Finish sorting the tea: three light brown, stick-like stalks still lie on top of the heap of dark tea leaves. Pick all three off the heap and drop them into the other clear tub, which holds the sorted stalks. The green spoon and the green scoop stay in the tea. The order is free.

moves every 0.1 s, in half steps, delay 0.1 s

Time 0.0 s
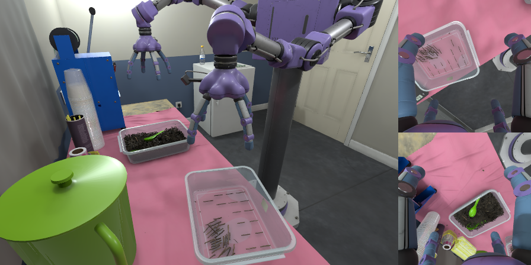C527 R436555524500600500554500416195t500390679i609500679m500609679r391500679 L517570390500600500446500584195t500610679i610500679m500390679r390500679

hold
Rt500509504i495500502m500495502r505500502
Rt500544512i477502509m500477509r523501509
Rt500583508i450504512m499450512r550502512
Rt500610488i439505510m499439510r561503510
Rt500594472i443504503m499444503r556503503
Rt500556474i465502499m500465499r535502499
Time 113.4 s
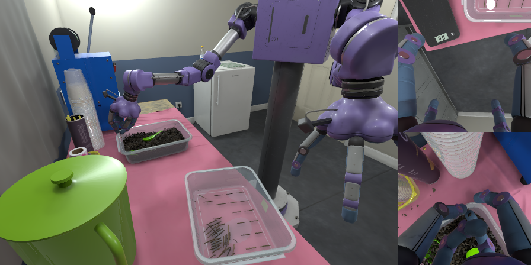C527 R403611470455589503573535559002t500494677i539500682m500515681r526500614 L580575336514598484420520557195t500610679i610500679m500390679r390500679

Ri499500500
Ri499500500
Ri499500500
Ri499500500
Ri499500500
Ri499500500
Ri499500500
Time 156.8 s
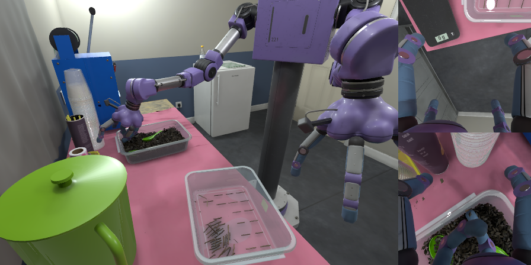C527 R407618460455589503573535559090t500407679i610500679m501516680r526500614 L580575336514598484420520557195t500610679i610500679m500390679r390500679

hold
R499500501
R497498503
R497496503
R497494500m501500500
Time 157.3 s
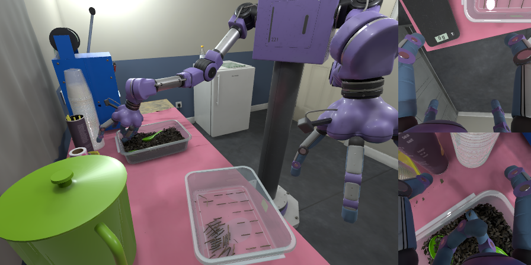C527 R407617460455589503573535559090t500407679i610500679m501516680r526500614 L580575336514598484420520557195t500610679i610500679m500390679r390500679

R499492499
R499492499
Rm500499500
hold
hold
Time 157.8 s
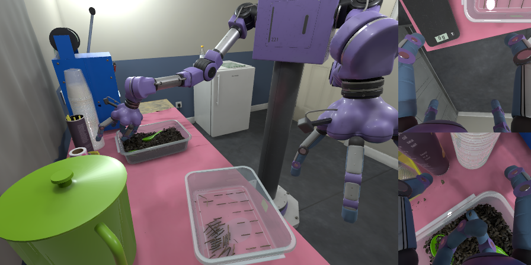C527 R407616460455589503573535559090t500407679i610500679m502516681r526500614 L580575336514598484420520557195t500610679i610500679m500390679r390500679

Rm499497499
Rm498499500
Rm498499500
Rm499499500
hold
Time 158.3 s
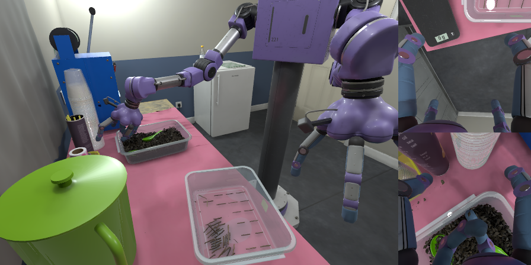C527 R407616460455589503573535559088t500407679i610500679m500515681r526500614 L580575336514598484420520557195t500610679i610500679m500390679r390500679

hold
hold
Rm500499500
hold
Rm499498499
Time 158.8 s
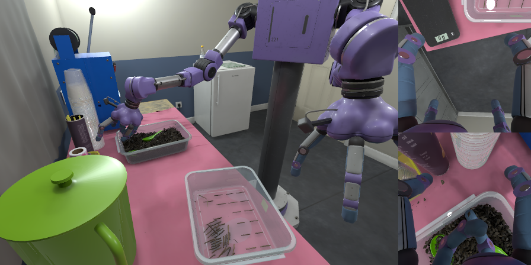C527 R407616460455589503573535559088t500407679i610500679m500514681r526500614 L580575336514598484420520557195t500610679i610500679m500390679r390500679

Rm499497499
hold
hold
Rm500499499
R501502499
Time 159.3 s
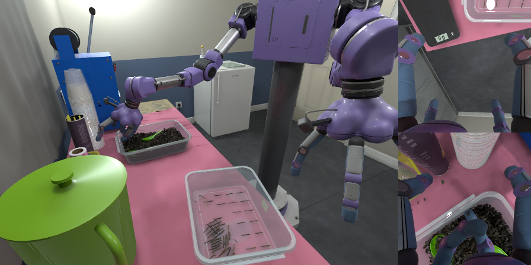C527 R407616460455589503573535559087t500407679i610500679m500513681r526500614 L580575336514598484420520557195t500610679i610500679m500390679r390500679

R503510500
R505518503
R505524506
R502524509
R498522510
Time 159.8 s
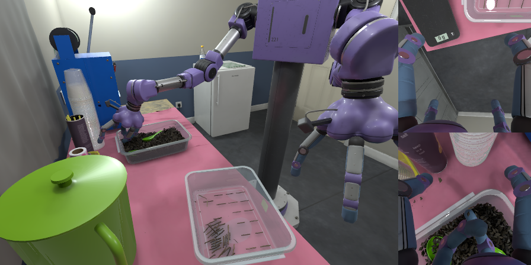C527 R408620461455589503573535559086t500407679i610500679m500512680r526500614 L580575336514598484420520557195t500610679i610500679m500390679r390500679

R496520514
R495512515
R494506514m500499500
hold
R498500504
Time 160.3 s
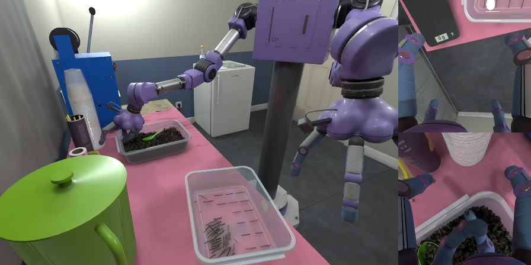C527 R407623464455589503573535559085t500407679i610500679m499511679r526500614 L580575336514598484420520557195t500610679i610500679m500390679r390500679

hold
R499500501
hold
hold
hold
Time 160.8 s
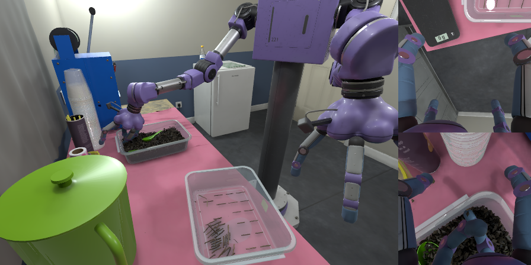C527 R407623464455589503573535559085t500407679i610500679m499511679r526500614 L580575336514598484420520557195t500610679i610500679m500390679r390500679

hold
hold
hold
hold
hold
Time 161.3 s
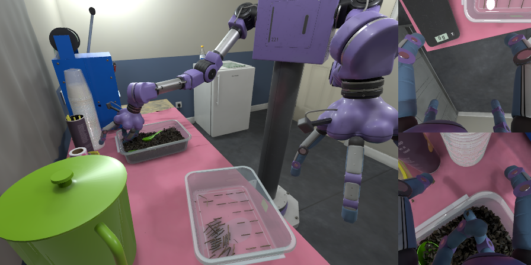C527 R407623464455589503573535559085t500407679i610500679m499511679r526500614 L580575336514598484420520557195t500610679i610500679m500390679r390500679

hold
hold
hold
hold
hold
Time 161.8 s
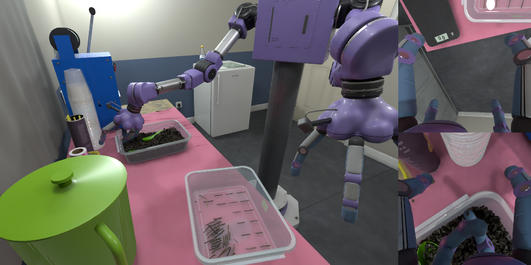C527 R407623464455589503573535559085t500407679i610500679m500511679r526500614 L580575336514598484420520557195t500610679i610500679m500390679r390500679

hold
hold
hold
hold
hold
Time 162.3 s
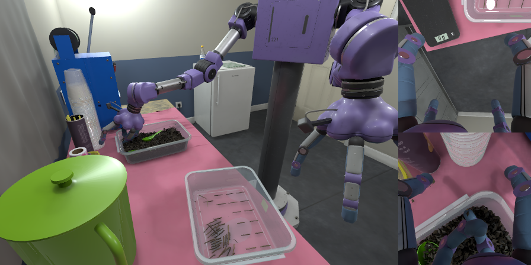C527 R407623464455589503573535559085t500407679i610500679m500511679r526500614 L580575336514598484420520557195t500610679i610500679m500390679r390500679

hold
hold
hold
hold
hold
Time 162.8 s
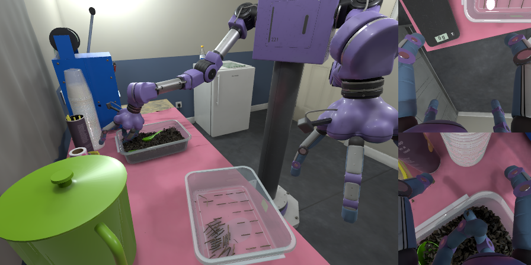C527 R407623464455589503573535559085t500407679i610500679m500511679r526500614 L580575336514598484420520557195t500610679i610500679m500390679r390500679

hold
hold
hold
hold
hold
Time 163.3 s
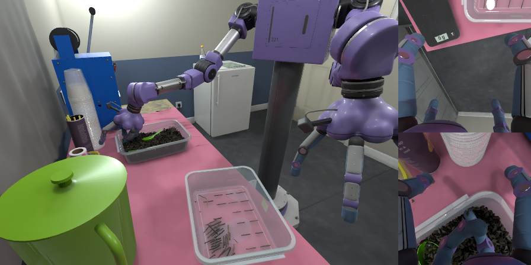C527 R407623464455589503573535559085t500407679i610500679m500511679r526500614 L580575336514598484420520557195t500610679i610500679m500390679r390500679

hold
hold
hold
hold
hold
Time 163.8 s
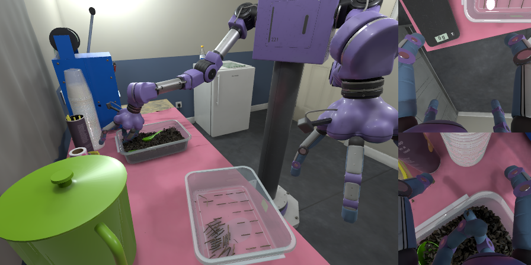C527 R407623464455589503573535559085t500407679i610500679m500511679r526500614 L580575336514598484420520557195t500610679i610500679m500390679r390500679

hold
hold
hold
hold
hold
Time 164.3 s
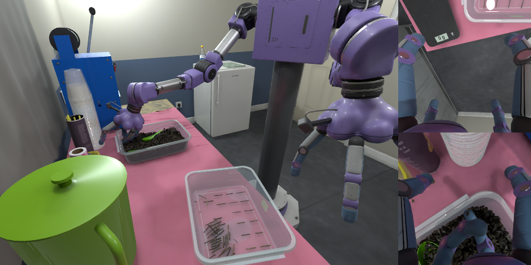C527 R407623464455589503573535559085t500407679i610500679m500511679r526500614 L580575336514598484420520557195t500610679i610500679m500390679r390500679

hold
hold
hold
hold
hold
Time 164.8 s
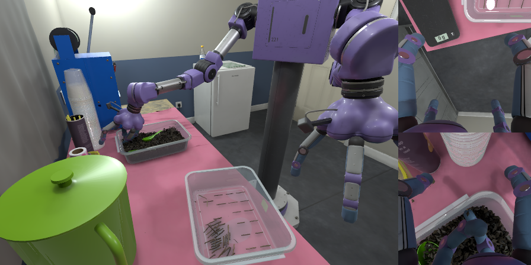C527 R407623464455589503573535559085t500407679i610500679m500511679r526500614 L580575336514598484420520557195t500610679i610500679m500390679r390500679

hold
hold
hold
R499500501
R498502504
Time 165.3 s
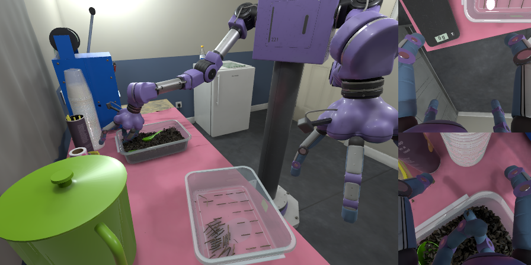C527 R407623464455589503573535559085t500407679i610500679m500511679r526500614 L580575336514598484420520557195t500610679i610500679m500390679r390500679

R497502505
R497502505
R495500507
R497502508
hold
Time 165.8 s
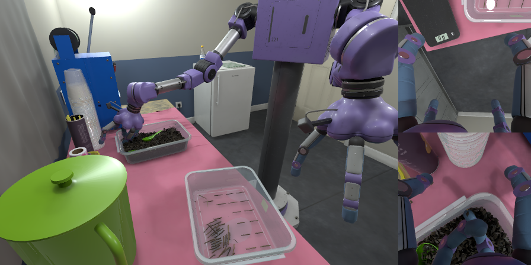C527 R406623466455589503573535559085t500407679i610500679m499511679r526500614 L580575336514598484420520557195t500610679i610500679m500390679r390500679

Rm501500500
hold
hold
hold
R499500501
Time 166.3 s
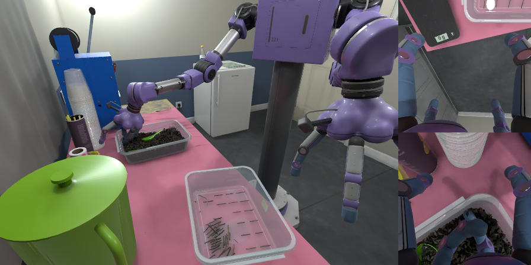C527 R406623466455589503573535559084t500407679i610500679m499511679r526500614 L580575336514598484420520557195t500610679i610500679m500390679r390500679

R498500504
R497500505
R497500505
R498500504
R498500504
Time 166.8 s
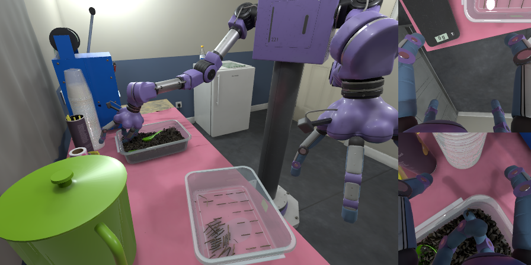C527 R405623467455589503573535559084t500407679i610500679m499511679r526500614 L580575336514598484420520557195t500610679i610500679m500390679r390500679

hold
R499502501
hold
hold
hold
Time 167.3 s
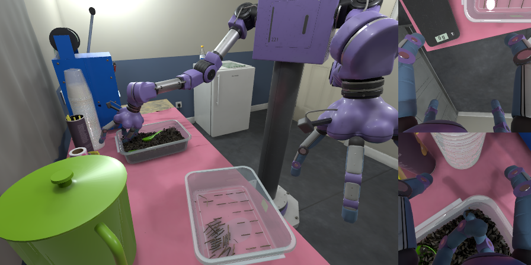C527 R405623468455589503573535559084t500407679i610500679m499511679r526500614 L580575336514598484420520557195t500610679i610500679m500390679r390500679

Rm499501500
hold
hold
R500500500m501501500
Rm502501500
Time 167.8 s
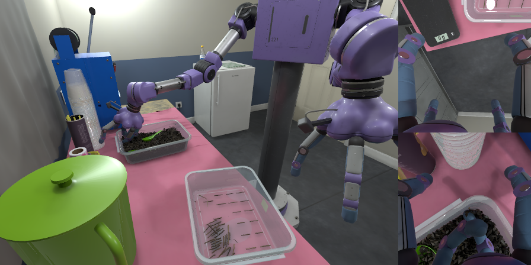C527 R405623468455589503573535559085t500407679i610500679m498511679r526500614 L580575336514598484420520557195t500610679i610500679m500390679r390500679

hold
Rm501501500
Rm500501500
hold
Rm501501500
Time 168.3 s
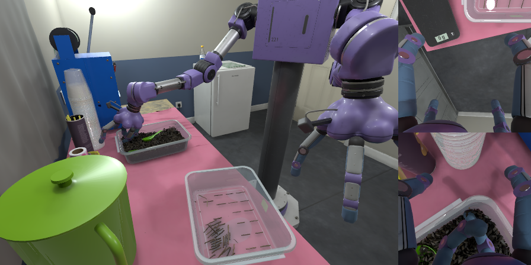C527 R405623468455589503573535559085t500407679i610500679m499511678r526500614 L580575336514598484420520557195t500610679i610500679m500390679r390500679

hold
hold
R500500503500504500500
R500502503499508501500m501501500
R498502504497510500500
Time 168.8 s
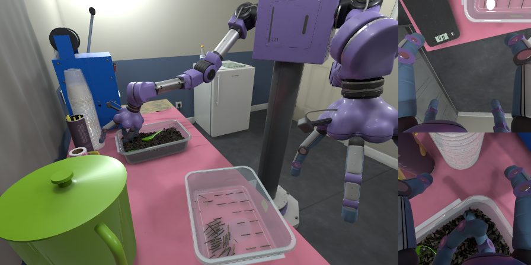C527 R405623468455589504574535557085t500407679i610500679m499512678r526500614 L580575336514598484420520557195t500610679i610500679m500390679r390500679

R498502504497512500500
R496500504499512501500
R497502503499510501500
R496502501499508501500
hold
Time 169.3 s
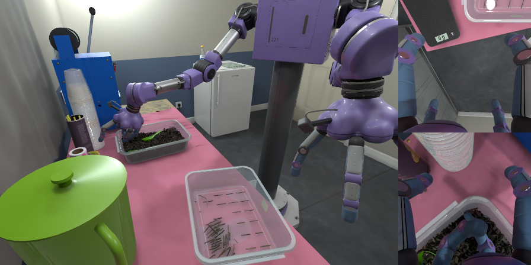C527 R404623469455589506579536549085t500407679i610500679m499512678r526500614 L580575336514598484420520557195t500610679i610500679m500390679r390500679

R497500500499502499500
R499500501m501501500
hold
hold
Rm501503501
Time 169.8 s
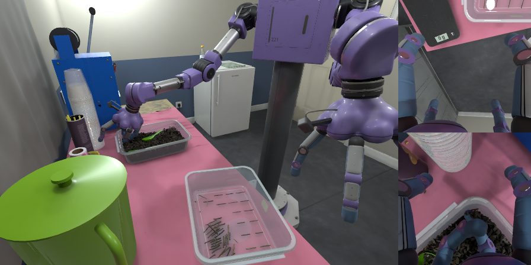C527 R404624469456589506580536548086t500407679i610500679m500512678r526500614 L580575336514598484420520557195t500610679i610500679m500390679r390500679

hold
Rm500502501
hold
hold
hold
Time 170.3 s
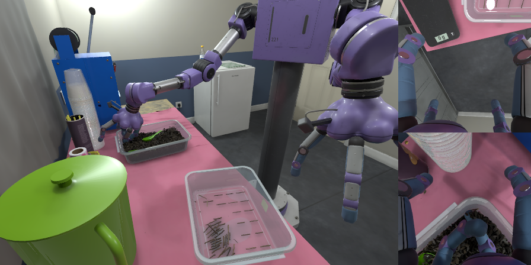C527 R404624469456589506580536548088t500407679i610500679m500514678r526500614 L580575336514598484420520557195t500610679i610500679m500390679r390500679

hold
hold
hold
hold
R503504497
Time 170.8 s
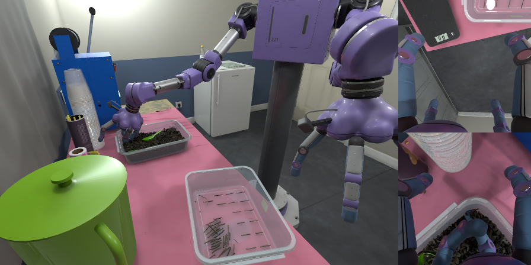C527 R404624469456589506580536548088t500407679i610500679m500514678r526500614 L580575336514598484420520557195t500610679i610500679m500390679r390500679

R504508496
R504512496
R503512500
R501510501
R500506503
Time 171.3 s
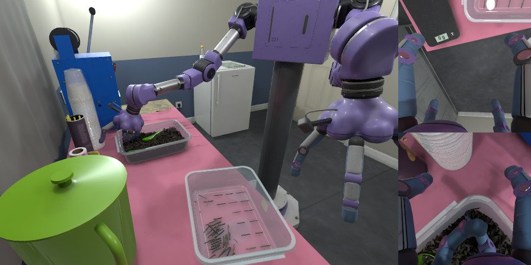C527 R405626469456589506580536548087t500407679i610500679m500513678r526500614 L580575336514598484420520557195t500610679i610500679m500390679r390500679

R498502504
R498500507m500502501
R497500505
hold
hold
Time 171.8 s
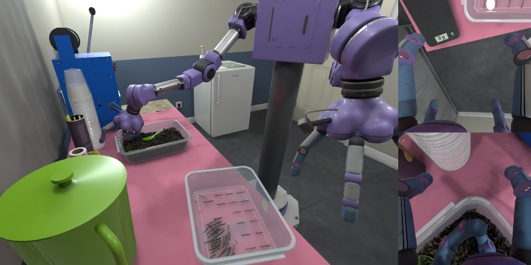C527 R404626470456589506580536548087t500407679i610500679m500513678r526500614 L580575336514598484420520557195t500610679i610500679m500390679r390500679

Rm501503501
Rm501502501
hold
R500500503m500501501
hold
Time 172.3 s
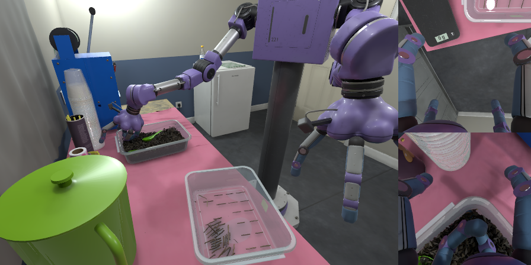C527 R404626470456589506580536548088t500407679i610500679m500514678r526500614 L580575336514598484420520557195t500610679i610500679m500390679r390500679

R500500503
R500500503
R498500504
hold
R500500503
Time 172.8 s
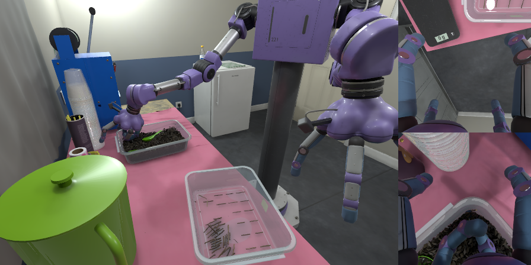C527 R404626470456589506580536548088t500407679i610500679m499514679r526500614 L580575336514598484420520557195t500610679i610500679m500390679r390500679

Rm502501500
hold
Rm501501500
hold
hold
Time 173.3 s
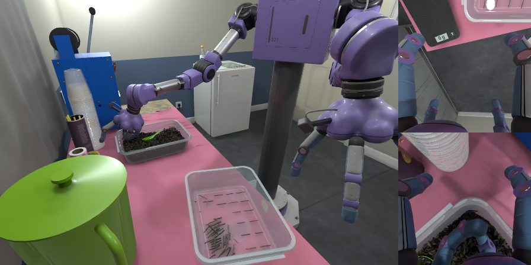C527 R404626471456589506580536548087t500407679i610500679m500514678r526500614 L580575336514598484420520557195t500610679i610500679m500390679r390500679

R503498500
R504496502
R508494503
R510492505
R510492508
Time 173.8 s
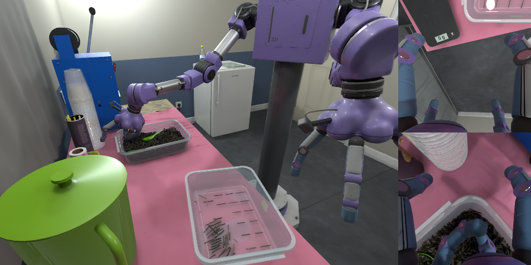C527 R406625471456589506580536548088t500407679i610500679m500514678r526500614 L580575336514598484420520557195t500610679i610500679m500390679r390500679

R507492510
R506494513
R505494514
R501498513
R497500508
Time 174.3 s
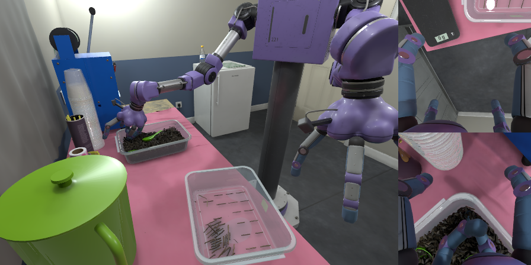C527 R407623474456589506580536548088t500407679i610500679m499514678r526500614 L580575336514598484420520557195t500610679i610500679m500390679r390500679

R494500503
R493500501
R494500500
R494500500
hold
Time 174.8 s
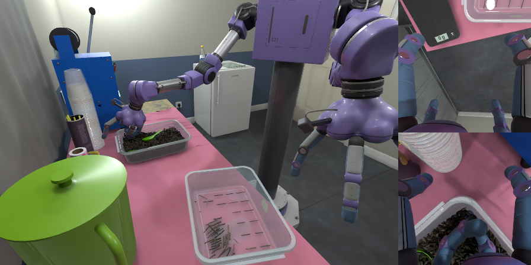C527 R406623475456589506580536548088t500407679i610500679m499514678r526500614 L580575336514598484420520557195t500610679i610500679m500390679r390500679

hold
Rm502500501
R500502500m503500500
hold
Rm503500500
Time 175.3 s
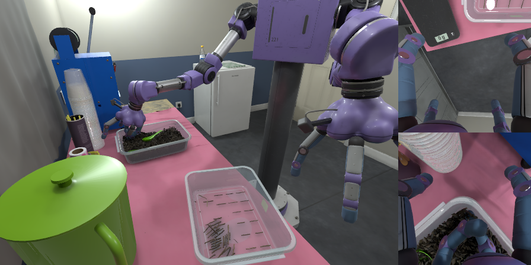C527 R406623474456589506580536548088t500407679i610500679m500514679r526500614 L580575336514598484420520557195t500610679i610500679m500390679r390500679

R500502497m502501501
R505502493
R506504486
R508504482m499500500
R502504485
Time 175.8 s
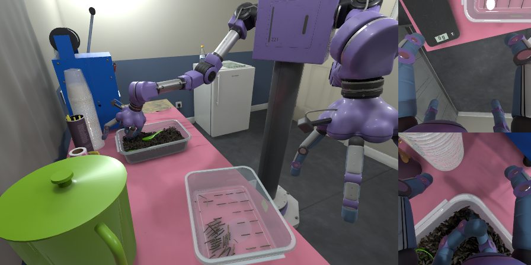C527 R407624473456589506580536548089t500407679i610500679m502515679r526500614 L580575336514598484420520557195t500610679i610500679m500390679r390500679

R495502491
R492502497m498500500
R494502500
hold
R497500500
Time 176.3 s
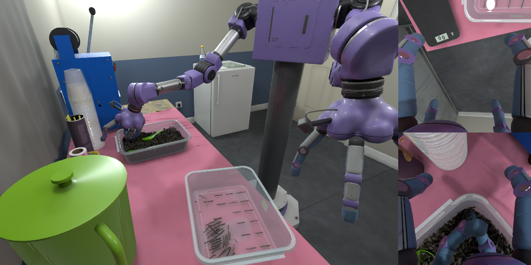C527 R406624471456589506580536548088t500407679i610500679m500515679r526500614 L580575336514598484420520557195t500610679i610500679m500390679r390500679

hold
hold
hold
hold
R503496506
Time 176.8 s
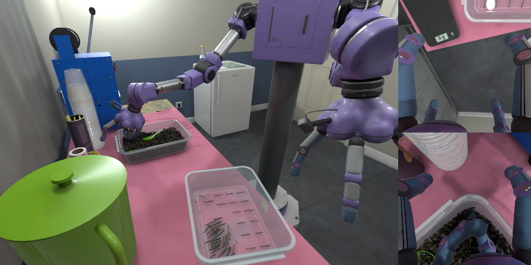C527 R406624471456589506580536548088t500407679i610500679m500515679r526500614 L580575336514598484420520557195t500610679i610500679m500390679r390500679

R507494510
R506494513
R504496513
R498496510
R495498507
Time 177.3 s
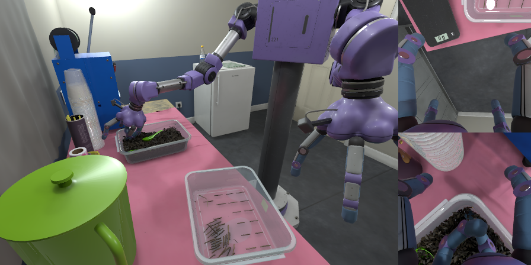C527 R407623473455589506580537548088t500407679i610500679m499515679r526500614 L580575336514598484420520557195t500610679i610500679m500390679r390500679

R494500503
R494500500
R495500497
R493500495
hold
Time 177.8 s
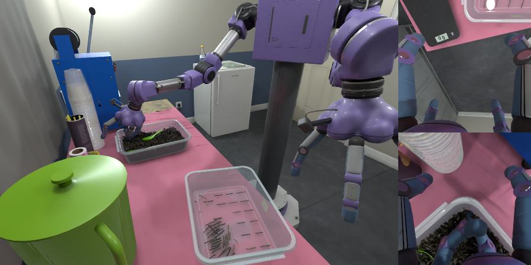C527 R405623474456589506580536548088t500407679i610500679m499515679r526500614 L580575336514598484420520557195t500610679i610500679m500390679r390500679

R497498497
hold
hold
hold
hold
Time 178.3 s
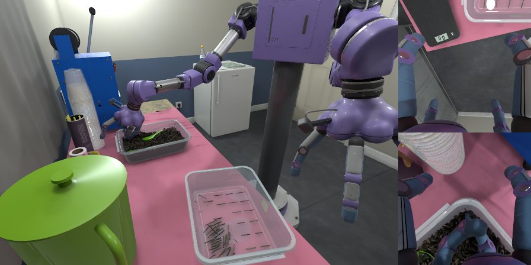C527 R405622473456589506580536548089t500407679i610500679m499515679r526500614 L580575336514598484420520557195t500610679i610500679m500390679r390500679

hold
hold
hold
hold
hold
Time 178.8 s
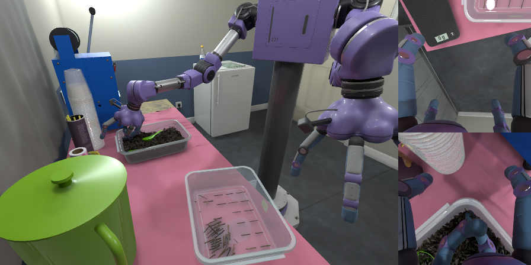C527 R405622473456589506580536548089t500407679i610500679m499515679r526500614 L580575336514598484420520557195t500610679i610500679m500390679r390500679

hold
hold
hold
hold
hold
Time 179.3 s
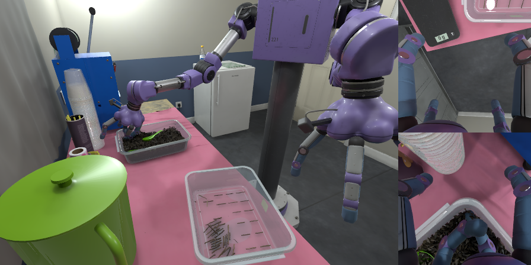C527 R405622473456589506580536548089t500407679i610500679m499515679r526500614 L580575336514598484420520557195t500610679i610500679m500390679r390500679

hold
hold
hold
hold
hold
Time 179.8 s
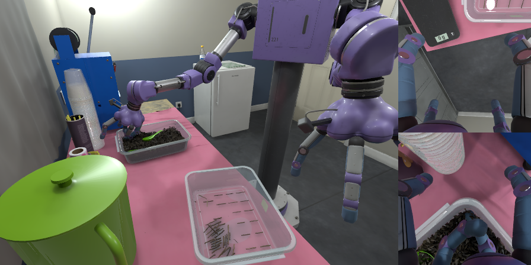C527 R405622473456589506580536548089t500407679i610500679m499515679r526500614 L580575336514598484420520557195t500610679i610500679m500390679r390500679

hold
hold
hold
hold
hold
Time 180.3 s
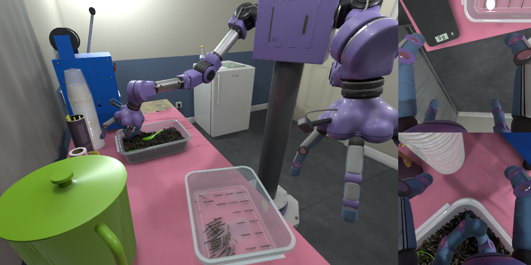C527 R405622473456589506580536548089t500407679i610500679m499515679r526500614 L580575336514598484420520557195t500610679i610500679m500390679r390500679

hold
hold
R506498497
R512496495
R516488494
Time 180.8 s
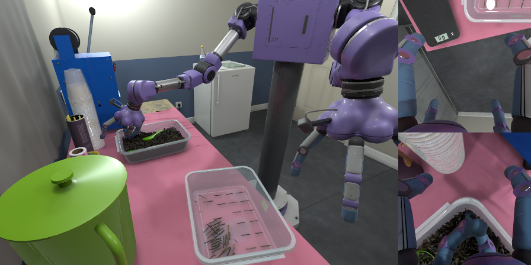C527 R405622473456589506580536548088t500407679i610500679m500515679r526500614 L580575336514598484420520557195t500610679i610500679m500390679r390500679

R519478494500502500500
R517466495497506500500
R513460496496512498500
R506460500493520495500
R499460501489528494500
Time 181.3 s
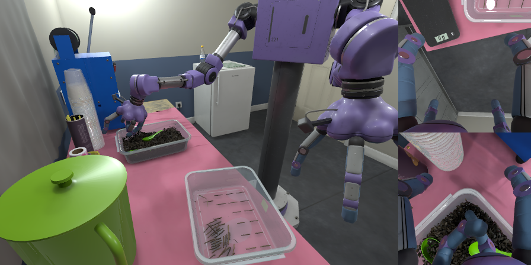C527 R409615472456590507583537542088t500407679i610500679m500515679r526500614 L580575336514598484420520557195t500610679i610500679m500390679r390500679

R494466503486532494500
R493472501486532494500
R493478501488530492500
R491484505488530492500
R491486505486532494500
